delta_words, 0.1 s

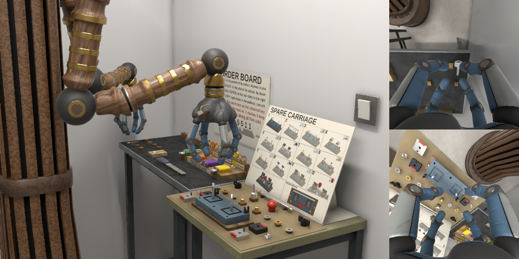R 59 414 1433, 0 100 0, -38 0 92, 78, tips 0 -49 179, 49 0 179, 0 48 179, -48 0 179. L -304 532 2266, 2 100 -1, -96 2 29, 44, tips 0 32 179, 32 0 179, 0 -32 179, -32 0 179. Base. Camera 598, 0 23 97, 100 0 0

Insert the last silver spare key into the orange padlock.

R right 0 open 1t500500500i500500500m500500500r500500500 L left 10 up 1 away 18 tipleft 1 open 1t500500500i500500500m500500500r500500500 B500500500
